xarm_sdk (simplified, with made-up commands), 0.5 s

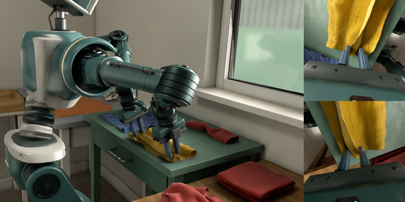R 327 -285 846, 27 0 -96, 96 1 27, 24. L 331 -44 848, 34 1 -94, -94 -1 -34, 24. Base. Camera -340 -1106 1291, 55 80 -24, 83 -56 4
right.set_servo_cartesian([326.9, -284.9, 845.7, 164.1, 0.1, 90.4])
right.set_gripper_position(188)
left.set_servo_cartesian([330.9, -44.0, 847.7, -159.9, 0.5, -89.1])
left.set_gripper_position(183)
base.move(0.0, 0.0, 0.0)

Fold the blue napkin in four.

right.set_servo_cartesian([320.9, -286.8, 869.4, 173.6, 0.2, 90.4])
left.set_servo_cartesian([322.0, -44.1, 871.4, -164.1, 0.4, -89.1])
